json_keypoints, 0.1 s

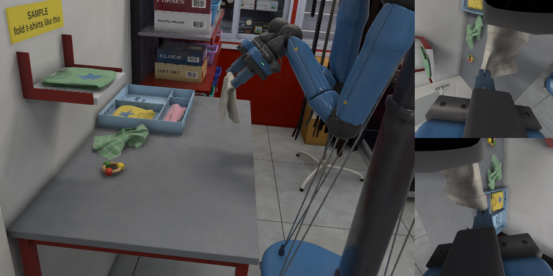R 460 -154 1090, 68 14 -72, 71 11 70, 2. L 439 -27 1091, 69 8 -72, -71 -11 -70, 2. Base. Camera 457 1141 1443, 5 -90 -43, -99 -8 7
{"right": {"points": [377.9, -171.4, 1176.5, 452.0, -155.7, 1082.8, 467.6, -153.3, 1098.1]}, "left": {"points": [356.1, -35.9, 1176.8, 431.6, -27.9, 1083.3, 447.1, -25.5, 1098.6]}, "base": [0.0, 0.0, 0.000]}

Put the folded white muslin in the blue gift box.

{"right": {"points": [378.0, -171.5, 1168.2, 452.8, -155.7, 1075.2, 467.0, -153.4, 1089.1]}, "left": {"points": [356.2, -36.0, 1167.5, 432.4, -27.8, 1074.7, 446.6, -25.6, 1088.7]}, "base": [0.1, -0.1, 0.000]}
